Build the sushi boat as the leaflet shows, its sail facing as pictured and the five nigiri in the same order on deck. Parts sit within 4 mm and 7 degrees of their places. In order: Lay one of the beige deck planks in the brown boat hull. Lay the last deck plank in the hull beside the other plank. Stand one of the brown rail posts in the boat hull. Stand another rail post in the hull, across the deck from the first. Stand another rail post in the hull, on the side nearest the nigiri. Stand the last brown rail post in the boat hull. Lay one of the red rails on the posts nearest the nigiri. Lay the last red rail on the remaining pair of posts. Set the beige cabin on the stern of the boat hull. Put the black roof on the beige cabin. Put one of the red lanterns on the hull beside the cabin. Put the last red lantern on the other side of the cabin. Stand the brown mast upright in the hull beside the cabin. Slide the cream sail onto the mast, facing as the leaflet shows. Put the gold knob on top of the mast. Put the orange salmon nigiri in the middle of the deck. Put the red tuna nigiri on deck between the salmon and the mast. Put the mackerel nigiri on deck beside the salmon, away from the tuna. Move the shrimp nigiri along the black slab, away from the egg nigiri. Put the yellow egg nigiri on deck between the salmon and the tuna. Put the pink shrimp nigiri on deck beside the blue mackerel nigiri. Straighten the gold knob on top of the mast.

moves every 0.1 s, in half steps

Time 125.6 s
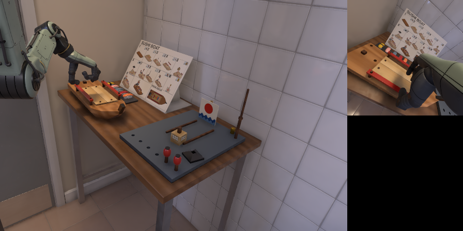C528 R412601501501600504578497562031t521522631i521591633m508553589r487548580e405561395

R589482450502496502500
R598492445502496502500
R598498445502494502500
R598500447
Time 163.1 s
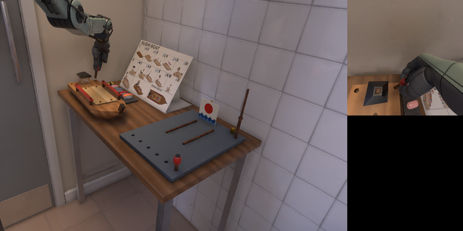C528 R404602565488598484485514598019t519537648i531575650m507575650r487551569e413524461

hold
R500502498
hold
hold
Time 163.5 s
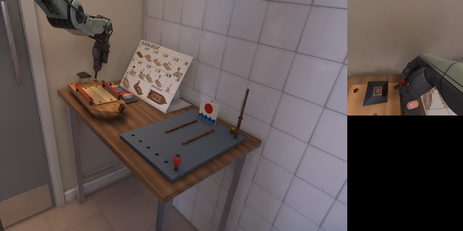C528 R404602565488598484485514598019t519537648i531575650m507575650r487551569e413524461

R498506500
R496514498
R496514498
R498512500
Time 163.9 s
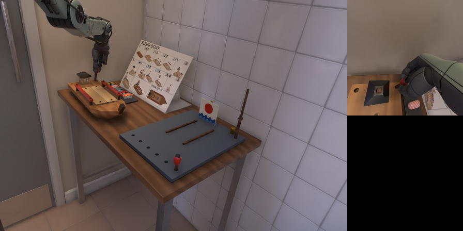C528 R403605565488598484485514598019t519537648i531575650m507575650r487551569e413524461

R500508500
hold
R502502500
R502500502
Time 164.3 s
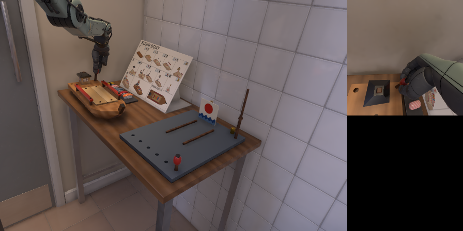C528 R404606565488598484485514598019t519537648i531575650m507575650r487551569e413523462

R502500504
hold
R502502500
R500504498
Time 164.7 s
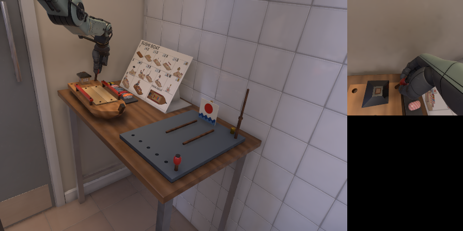C528 R404606565488598484485514598019t519537648i531575650m507575650r487551569e413522463

hold
R498502498
hold
R500502500
